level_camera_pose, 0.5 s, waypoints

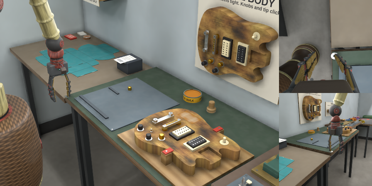R -418 854 1578, -2 100 -2, 82 3 57, 71. Base. Camera 1695, -1 47 88, 100 2 0
R395713644498600498582503557071 B500500500

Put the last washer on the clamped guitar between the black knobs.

R394714643497600497582504557070
